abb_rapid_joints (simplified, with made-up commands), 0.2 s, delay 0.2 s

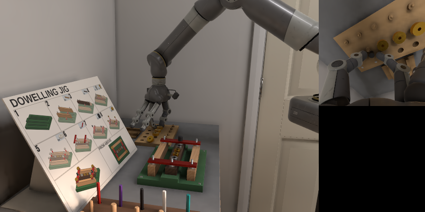R joints 37 49 -11 84 -4 56 -103, 517 -441 898, 0 0 -100, 80 60 0, 22, tips 0 -24 175, 30 124 157, 0 21 178, -30 125 157. Torso joints 798. Base. Camera 743 673 1243, -20 -95 -23, -98 20 2
MoveAbsJ [36.6,49.2,-11.0,83.6,-3.8,56.2,-102.8], v10, fine, tool0;
g_MoveTo 22.3;
Set_thumb [0.0,-24.2,175.5];
Set_index [30.3,124.2,157.1];
Set_middle [0.0,21.4,177.7];
Set_ring [-30.3,125.0,156.6];
Set_torso [798.4];
Set_base [0.0,0.0,0.0];

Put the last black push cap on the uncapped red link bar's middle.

MoveAbsJ [36.6,49.2,-11.0,83.7,-3.8,56.1,-102.8], v10, fine, tool0;
g_MoveTo 13.0;
Set_thumb [0.0,-19.1,175.4];
Set_index [30.3,124.6,157.8];
Set_middle [0.0,15.8,177.8];
Set_ring [-30.3,124.2,157.3];
